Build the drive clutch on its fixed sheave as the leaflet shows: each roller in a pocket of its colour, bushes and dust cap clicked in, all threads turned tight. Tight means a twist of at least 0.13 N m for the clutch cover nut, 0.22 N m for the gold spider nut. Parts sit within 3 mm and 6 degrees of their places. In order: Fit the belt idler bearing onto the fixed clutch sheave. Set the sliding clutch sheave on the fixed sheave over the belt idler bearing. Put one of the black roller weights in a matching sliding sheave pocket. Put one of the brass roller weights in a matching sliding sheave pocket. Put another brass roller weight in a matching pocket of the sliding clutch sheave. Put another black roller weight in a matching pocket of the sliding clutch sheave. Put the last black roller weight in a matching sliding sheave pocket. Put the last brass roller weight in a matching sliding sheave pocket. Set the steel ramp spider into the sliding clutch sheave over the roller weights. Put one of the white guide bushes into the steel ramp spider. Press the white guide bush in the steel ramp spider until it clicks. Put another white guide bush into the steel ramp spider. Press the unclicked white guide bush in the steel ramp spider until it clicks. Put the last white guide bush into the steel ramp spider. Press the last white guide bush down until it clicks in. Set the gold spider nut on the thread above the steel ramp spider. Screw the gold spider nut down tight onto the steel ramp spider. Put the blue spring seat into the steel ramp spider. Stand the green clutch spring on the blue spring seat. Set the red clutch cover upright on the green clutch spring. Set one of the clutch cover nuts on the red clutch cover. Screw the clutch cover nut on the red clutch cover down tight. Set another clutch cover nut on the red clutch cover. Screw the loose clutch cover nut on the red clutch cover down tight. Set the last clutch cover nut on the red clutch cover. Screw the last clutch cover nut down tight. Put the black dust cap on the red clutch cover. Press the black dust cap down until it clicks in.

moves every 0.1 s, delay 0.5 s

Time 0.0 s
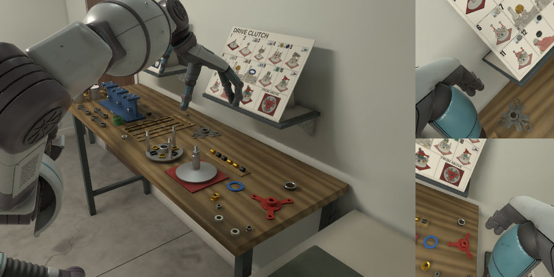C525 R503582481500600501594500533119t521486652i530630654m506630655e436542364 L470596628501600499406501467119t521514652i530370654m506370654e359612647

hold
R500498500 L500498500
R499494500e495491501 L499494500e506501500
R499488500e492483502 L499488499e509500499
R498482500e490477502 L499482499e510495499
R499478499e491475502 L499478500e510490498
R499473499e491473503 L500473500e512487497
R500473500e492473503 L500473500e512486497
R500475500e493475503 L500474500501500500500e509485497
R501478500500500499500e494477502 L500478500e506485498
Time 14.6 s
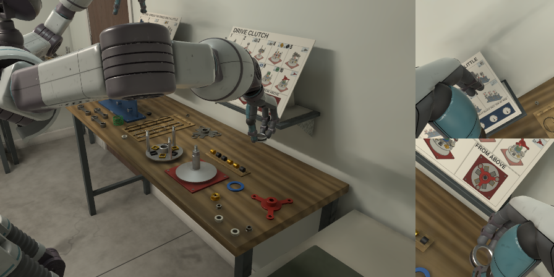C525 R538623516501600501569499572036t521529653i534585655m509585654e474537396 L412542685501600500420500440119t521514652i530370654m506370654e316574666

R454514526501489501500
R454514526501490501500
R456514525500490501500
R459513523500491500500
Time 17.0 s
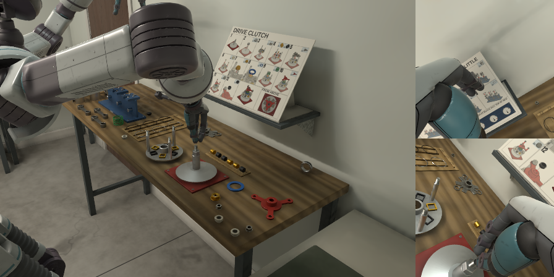C525 R492638542500600501539499592000t522550653i534565655m509564654e483532414 L412542685501600500420500440119t521514652i530370654m506370654e316574666

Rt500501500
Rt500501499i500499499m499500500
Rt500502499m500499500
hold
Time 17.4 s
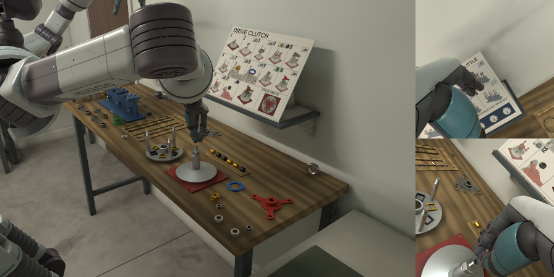C525 R492638542500600501539499592000t522552653i534563654m509563654e483532414 L412542685501600500420500440119t521514652i530370654m506370654e316574666

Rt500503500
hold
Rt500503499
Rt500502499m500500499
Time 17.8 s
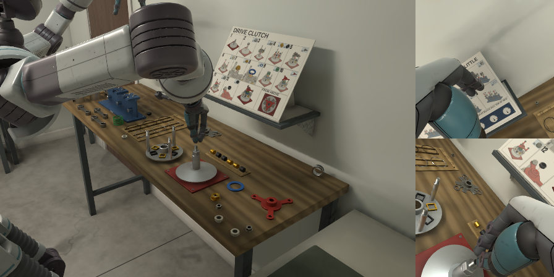C525 R492638542500600501539499592000t521550653i534564654m508563654e483532414 L412542685501600500420500440119t521514652i530370654m506370654e316574666

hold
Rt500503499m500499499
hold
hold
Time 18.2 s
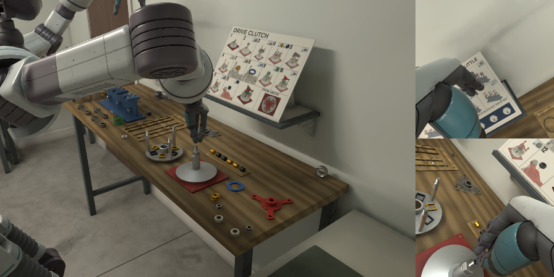C525 R492638542500600501539499592000t522551653i534564654m509563655e483532414 L412542685501600500420500440119t521514652i530370654m506370654e316574666

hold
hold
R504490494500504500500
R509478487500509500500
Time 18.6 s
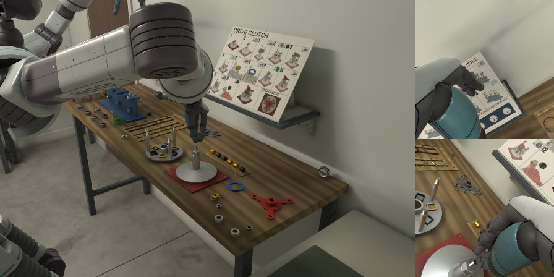C525 R492638542500600501539499592000t522551653i534564654m509564654e483532414 L412542685501600500420500440119t521514652i530370654m506370654e316574666

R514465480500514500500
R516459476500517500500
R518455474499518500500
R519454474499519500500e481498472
